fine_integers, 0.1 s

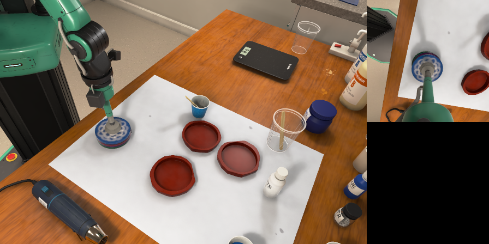R 267 333 29, 3 6 -100, 37 93 7, 0. Camera 770 396 615, -64 17 -75, 19 98 6
26652,33283,2914,5834,30635,1065,0

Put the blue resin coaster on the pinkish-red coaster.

26655,33257,2261,5727,30572,1138,4000
